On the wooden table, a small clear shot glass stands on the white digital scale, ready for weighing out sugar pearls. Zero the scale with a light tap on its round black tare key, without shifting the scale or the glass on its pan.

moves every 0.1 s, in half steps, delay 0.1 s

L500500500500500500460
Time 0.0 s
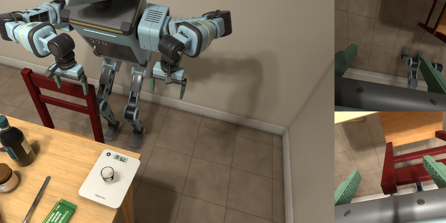C547 R412689450500600501404499527110e348643492 L509675439499600500404500528110e561627495

L487506491498500501460
L465514476495500503460
L441524463490500502460
L425532451487500501460
L418538445488500503460
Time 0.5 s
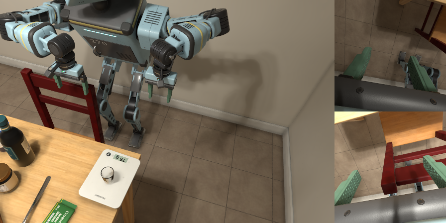C547 R412689450500600501404499527110e348643492 L500679433498600495404500527058e556623491

L416542446486500504460
L419546447485502505464
L419548447485502505500
L421554448485500505500e441510448
L425558451485500505500e450534444
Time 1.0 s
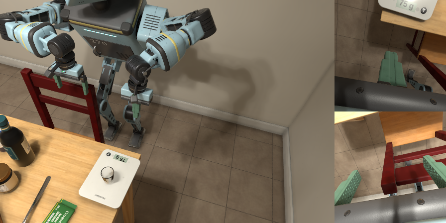C547 R412689450500600501404499527110e348643492 L478691419495598483404500528000e539619477

L430566453486500504500e459552444
L433570454486500504500e458558447
L440570460486500504500e467560456
L450566468486500504500e476566463
L464554475489500505500e485562472
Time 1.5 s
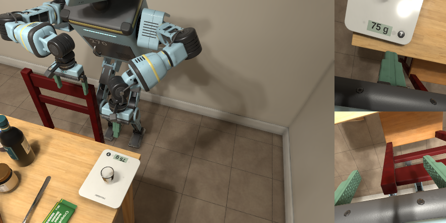C547 R412689450500600501404499527110e348643492 L459709407492596472404501528000e526631462

L476540482493500503500e487542482
L487524491
hold
L500502500498500501500
L502500499
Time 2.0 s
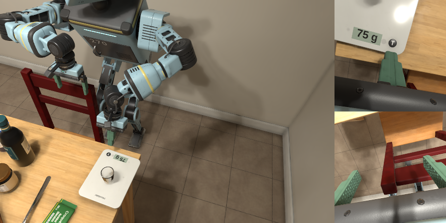C547 R412689450500600501404499527110e348643492 L455717404491594468404500528000e523641458

hold
L494508487e496514495
L488520470e480532485
L487530466e475536483
L489532472e479528488
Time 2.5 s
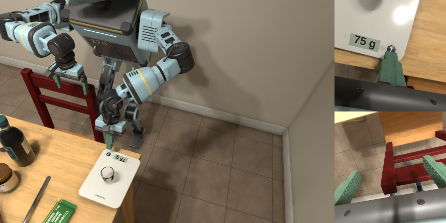C547 R412689450500600501404499527110e348643492 L453720400491594467404500528000e521644456

L495530485e485520491
L497524495e497514497
L500518500
L500512500
L500508500
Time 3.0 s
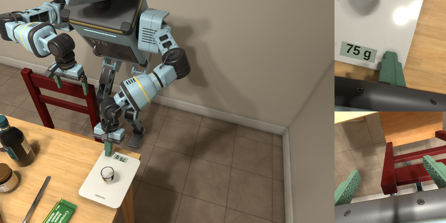C547 R412689450500600501404499527110e348643492 L452726397490594467404500528000e518649454

hold
L500490500
L500468500
L500464500
L500480500
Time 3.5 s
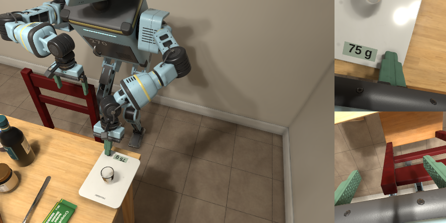C547 R412689450500600501404499527110e348643492 L452722397490594467404500528000e518648455

hold
hold
L501494502500500500540
L503470505500500500540
L502442510500500500540
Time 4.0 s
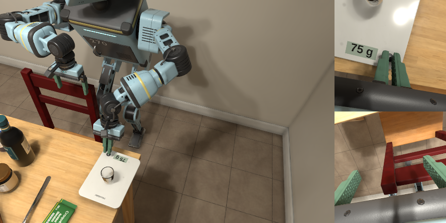C547 R412689450500600501404499527110e348643492 L452720397490594467404500528014e518647455

L506426522500500500540
L510424535500500500540
L512426545500500500540
L512432550500500500540e536468525
L511448543502500499531e529480520
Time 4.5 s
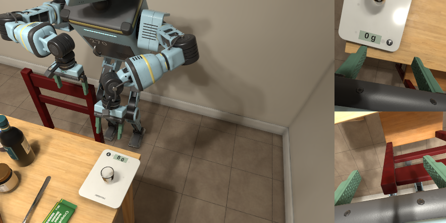C547 R412689450500600501404499527110e348643492 L454700406490594466404500528086e525637460

L511466533
L506484517
hold
L500500500
hold
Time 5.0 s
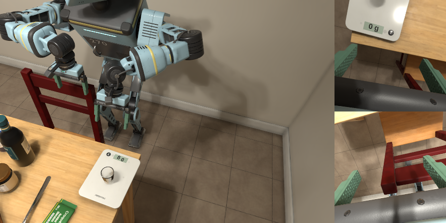C547 R412689450500600501404499527110e348643492 L456694412491594467404500528110e530633463

hold
hold
hold
hold
hold
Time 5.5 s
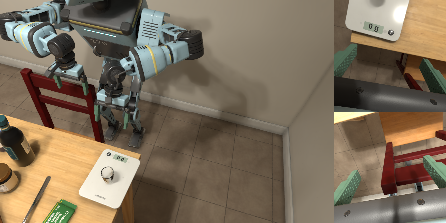C547 R412689450500600501404499527110e348643492 L456694412491594467404500528110e530633463

hold
hold
hold
hold
hold
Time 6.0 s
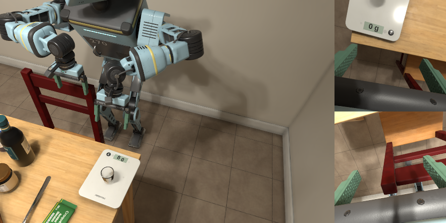C547 R412689450500600501404499527110e348643492 L456694412491594467404500528110e530633463

done
